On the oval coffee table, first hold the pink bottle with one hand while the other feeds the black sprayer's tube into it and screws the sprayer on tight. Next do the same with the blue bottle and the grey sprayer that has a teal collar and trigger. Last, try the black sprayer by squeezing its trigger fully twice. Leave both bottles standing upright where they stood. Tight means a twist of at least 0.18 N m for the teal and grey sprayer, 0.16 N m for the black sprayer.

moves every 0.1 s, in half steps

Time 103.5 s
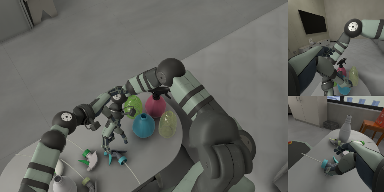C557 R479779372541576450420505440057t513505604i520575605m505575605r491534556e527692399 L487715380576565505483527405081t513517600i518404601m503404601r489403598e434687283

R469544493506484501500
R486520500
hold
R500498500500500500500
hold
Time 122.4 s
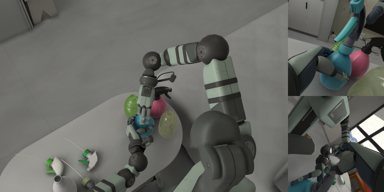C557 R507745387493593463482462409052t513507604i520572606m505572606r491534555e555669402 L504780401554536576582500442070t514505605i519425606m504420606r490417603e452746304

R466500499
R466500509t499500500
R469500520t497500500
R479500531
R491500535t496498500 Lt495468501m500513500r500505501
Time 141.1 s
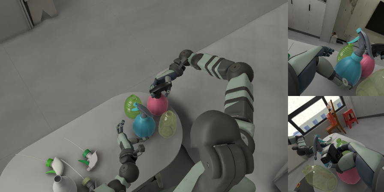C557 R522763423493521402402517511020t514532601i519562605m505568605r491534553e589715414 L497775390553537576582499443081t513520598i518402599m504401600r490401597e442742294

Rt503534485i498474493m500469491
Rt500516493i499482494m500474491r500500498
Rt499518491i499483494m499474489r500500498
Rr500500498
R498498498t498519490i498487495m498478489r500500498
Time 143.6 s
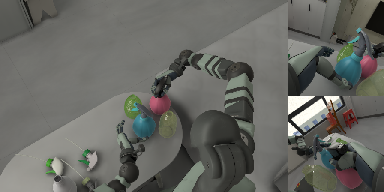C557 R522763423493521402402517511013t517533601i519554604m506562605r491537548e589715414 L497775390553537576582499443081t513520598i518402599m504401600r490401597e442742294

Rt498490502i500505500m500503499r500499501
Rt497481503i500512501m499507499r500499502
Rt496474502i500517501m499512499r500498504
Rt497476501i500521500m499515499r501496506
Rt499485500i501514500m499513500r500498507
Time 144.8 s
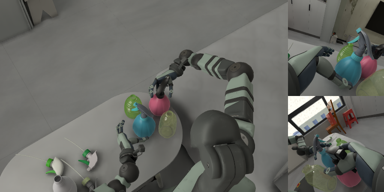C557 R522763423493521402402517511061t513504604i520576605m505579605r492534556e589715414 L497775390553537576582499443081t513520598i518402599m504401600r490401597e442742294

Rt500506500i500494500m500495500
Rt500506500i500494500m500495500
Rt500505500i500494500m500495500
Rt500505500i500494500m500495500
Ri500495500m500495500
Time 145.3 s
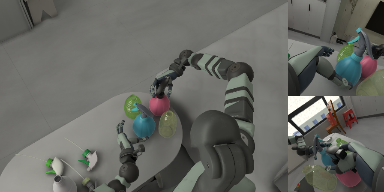C557 R522763423493521402402517511045t513512604i520567605m505571605r492534556e589715414 L497775390553537576582499443081t513520598i518402599m504401600r490401597e442742294

Rt500504500i500495500m500495500
Rt500503500i500495500m500495500
Rt500503500i500495500m500495500
Rt500503500i500496500m500495500
Rt500503500i500496500m500495500
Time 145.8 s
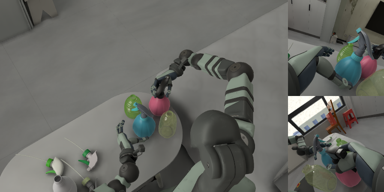C557 R522763423493521402402517511032t513516604i520559605m505564605r492534556e589715414 L497775390553537576582499443081t513520598i518402599m504401600r490401597e442742294

Rt500504500i500496500m500499500
Rt500498500i500496500m500501500
Ri500496500
Ri500496500
Ri500496500
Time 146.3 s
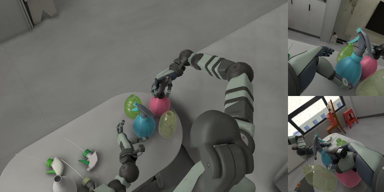C557 R522763423493521402402517511030t513516604i520553605m505564605r492534556e589715414 L497775390553537576582499443081t513520598i518402599m504401600r490401597e442742294

Ri500495500
Ri500495500
Rt500501500i500499500m500499500
Rt501518496i498493497m500491497r500500499
Rt503533489i497486493m500483494r500500497
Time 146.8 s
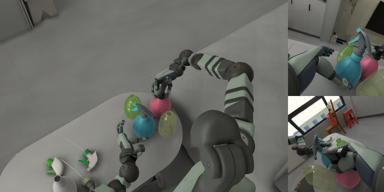C557 R522763423493521402402517511022t513519604i520548605m505561605r492534555e589715414 L497775390553537576582499443081t513520598i518402599m504401600r490401597e442742294

Rt504535485i497484492m499483493
R498498498t502527488i497485493m499486495r500500498
Rt501524488i496485493m499484494r500500498
R496498497t501526486i495485493m500483493r500500498
R496498497t501529484i495485493m500483493r500500498
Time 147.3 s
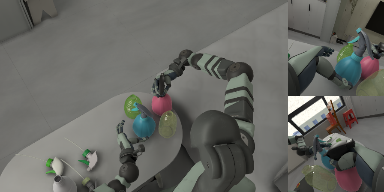C557 R521763423493521402402517511001t516532601i519539602m505551603r492535551e589715414 L497775390553537576582499443081t513520598i518402599m504401600r490401597e442742294

R496498499t501530483i495485493r500501498
R494500499
R494500497
R496500497i495484490m496488493r500501498
hold
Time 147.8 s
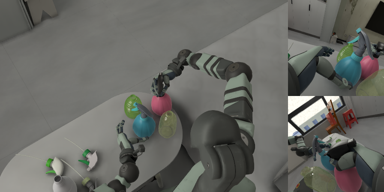C557 R520763424493521402402517511000t516532601i519540603m508549603r492536549e588715414 L497775390553537576582499443081t513520598i518402599m504401600r490401597e442742294

R498500498
Rt500529484i496485492r500499499
hold
Rt499523489i497488494m498490495
R503502496t500508497i499495498m499496499r500501500
R507502497t501500500i500499499m501500500
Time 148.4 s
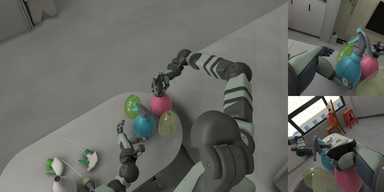C557 R520763423493521402402517511001t516531602i519541604m506550604r492537547e588715414 L497775390553537576582499443081t513520598i518402599m504401600r490401597e442742294

R508502497t500500499i500499499m501500499
R508500497t500500499i500500499m500501499
R507500497
R507498497t499499500i501503500m500503500
Rt498493502i501510501m500508501r500498502
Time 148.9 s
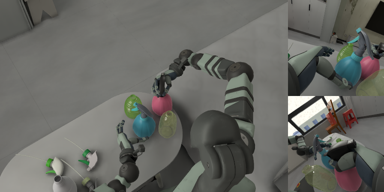C557 R522763423493521402402517511006t516529601i519543603m506553603r492537548e589715414 L497775390553537576582499443081t513520598i518402599m504401600r490401597e442742294

Rt496485503i501518502m500514501r500497503
Rt496479502i501520502m499513501r500499504
R500498498t497482501i500518501m499512501r500499505
R499498504t499487500i500515500m499510501r500499504
R501496510t500491500i499513500m500511500r500499503
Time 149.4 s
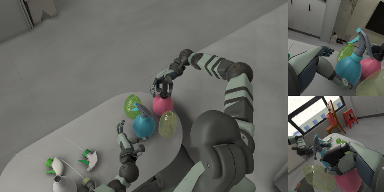C557 R522763424493521402402517511054t512505604i520570605m505572605r492534554e589715414 L497775390553537576582499443081t513520598i518402599m504401600r490401597e442742294

R503492523t501491500i500512500m500511500
R503488533t500490500i500511500m500511500
R504488543t500489499i500509500m500511500
R505486547t500492499i500509499m500508500
R504488539i500506499m500505500
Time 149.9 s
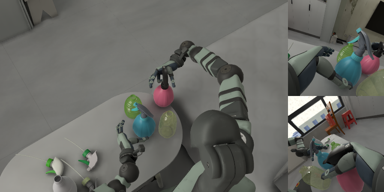C557 R523761435493521402402517511080t512490603i520588605m506588605r492534555e582720415 L497775390553537576582499443081t513520598i518402599m504401600r490401597e442742294

R502490527
R500494512
hold
hold
R503498496t500502501i500498501m500498500
Rt500505501i500495501m500495500
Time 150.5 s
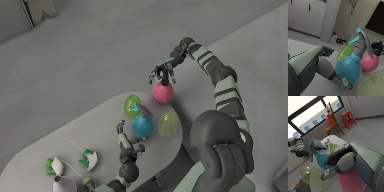C557 R523760438493520402402517511080t513490603i520589604m506589605r492534555e577722415 L497775390553537576582499443081t513520598i518402599m504401600r490401597e442742294

R503498496
R503498496t500505501i500495500m500495500
Ri500495500m500495500
R503496496i500495500m500495500
Ri500495500m500495500
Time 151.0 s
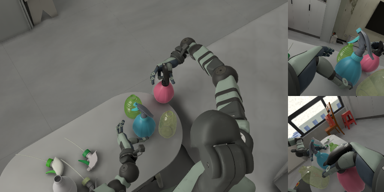C557 R524760438493520402402517511072t513496605i520580605m505581605r492534555e578721415 L497775390553537576582499443081t513520598i518402599m504401600r490401597e442742294

R502498498i500495500m500495500
R502498498t500501499i500495500m500495500
R503498496t500502499i500495500m500495500
R505498497t500503500i500495500m500495500
Rt500505500i500495500m500495500
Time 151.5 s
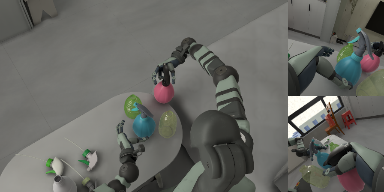C557 R525760438493520402402517511061t513499604i520572605m505573605r492534555e579721415 L497775390553537576582499443081t513520598i518402599m504401600r490401597e442742294

R503498496t500505500i500495500m500495500
Rt500504500i500495500m500495500
R503496496t500504500i500495500m500495500
Rt500504500i500495500m500495500
R503498496t500504500i500495500m500495500
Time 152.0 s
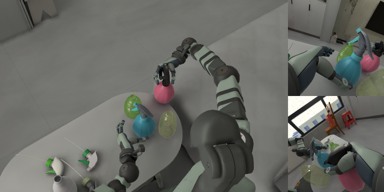C557 R525760438493520402402517511047t513505605i520564605m505565605r492534555e579721415 L497775390553537576582499443081t513520598i518402599m504401600r490401597e442742294

R502498498t500504500i500495500m500495500
R502498498t500505500i500495500m500495500
Rt500505500i500495500m500495500
Rt500505500i500495500m500495500
Rt500505500i500495500m500495500
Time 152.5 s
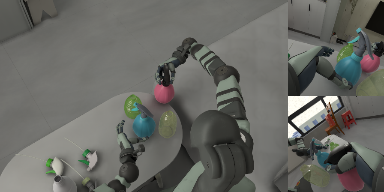C557 R525760438493520402402517511032t513512605i520556605m505558605r492534555e579721415 L497775390553537576582499443081t513520598i518402599m504401600r490401597e442742294

Rt500505500i500495500m500495500
Rt500506500i500495500m500495500
Rt500506500i500494500m500495500
Rt500506500i500494500m500495500
Rt500506500i500494500m500494500
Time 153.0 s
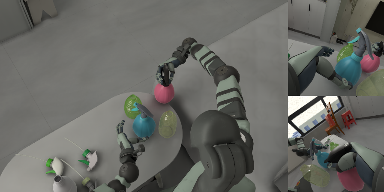C557 R525760438493520402402517511016t513520605i520548606m505550606r492534555e579721415 L497775390553537576582499443081t513520598i518402599m504401600r490401597e442742294

Rt500506500i500494500m500494500
Rt500506500m500494500
Rt500502499m500499499
Rt500507498i498495498m500498498
Rt501513496i498493497m499497497r500500498
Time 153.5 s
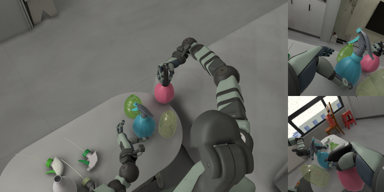C557 R525760438493520402402517511007t513524605i520544606m505545605r492534555e579721415 L497775390553537576582499443081t513520598i518402599m504401600r490401597e442742294

Rt501516495i498492496m499495497
Rr500500498
Rm500495498r500500498
Ri498494498r500500498
R501496496r500500498
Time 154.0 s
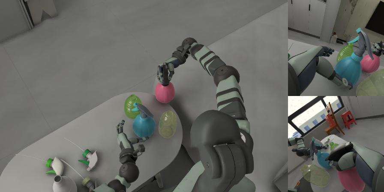C557 R525760438493520402402517511003t513527604i521543605m505543604r492535552e579721415 L497775390553537576582499443081t513520598i518402599m504401600r490401597e442742294

R501494496
R500490498i497492497r500500498
R500486498t501511497i497493497m500497498r500500498
R497486492500498500500t501509498i498494498m500498499
R494488485500496500500r500501498
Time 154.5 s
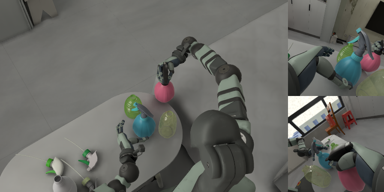C557 R525758437494520402402517510004t513526604i520543606m505543604r492534549e580720415 L497775390553537576582499443081t513520598i518402599m504401600r490401597e442742294

R491490478500492500500
R488494472500490500500r500501498
R486496470500488500500
R486498470500488500500
R485496467500488500500
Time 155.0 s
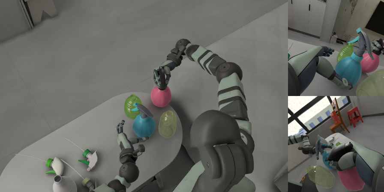C557 R522757430503520402401517500004t512526604i521543606m505543604r492535547e581717415 L497775390553537576582499443081t513520598i518402599m504401600r490401597e442742294

R487496468500488500500
R486496470502488500500
R486498472502488500500
R489498476500490500500
R493498481500494500500
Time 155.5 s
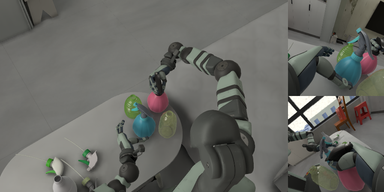C557 R519757423513520403402517490004t512526604i521543606m505543604r492535547e579715416 L497775390553537576582499443081t513520598i518402599m504401600r490401597e442742294

R496496489500496500500
hold
hold
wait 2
R501500496
R501504496t502510497i497493497m500499500r500501499
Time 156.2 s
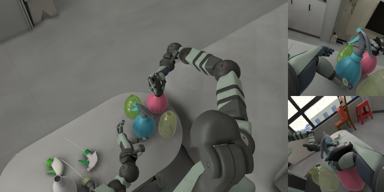C557 R519757422515520403402517489004t512526604i521543606m505543604r492535547e578714416 L497775390553537576582499443081t513520598i518402599m504401600r490401597e442742294

R501508496498500500500
R499508496
R501506496498500498500
R500506498
R500506498
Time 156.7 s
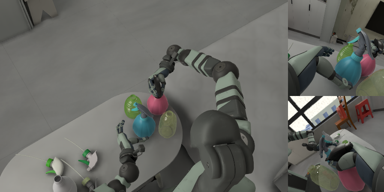C557 R519760422515518403402518488004t513527604i519543606m506544605r492536547e577716416 L497775390553537576582499443081t513520598i518402599m504401600r490401597e442742294

R500506498
R500504498
R500498498t502510497i499492497m499497498r500501500
Rt502511497
hold
Rm500497499
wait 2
Rt501509498i498494498m500498499
Rt500503499i499498499m500499499
Rt500499500i500500499m500501500r500500499
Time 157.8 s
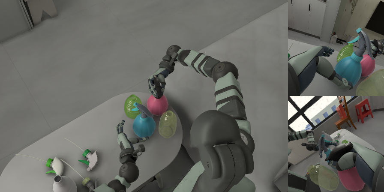C557 R519760422515519403402518489004t513526604i521543606m505544605r492536547e577717416 L497775390553537576582499443081t513520598i518402599m504401600r490401597e442742294

R501498496i500501500r500500499
Rm500501500r500500501
Rt500499500i500501500m500501500r500500501
Rt500497500i500502500m500503500
Rt500493500i500509500m500509500r500500502
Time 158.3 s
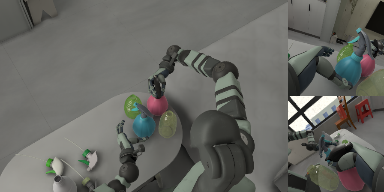C557 R519760422515519403402518489010t513523604i521546606m505547605r492535547e577717416 L497775390553537576582499443081t513520598i518402599m504401600r490401597e442742294

Rt500491500i499514499m500516499r500499504
Rt500490500i500515499m499520498r500499504
Rt500489500i499514500m499521498r500499507
R500498498t500488500i500512500m498520498r500500507
Rt500488500i499511500m498519498
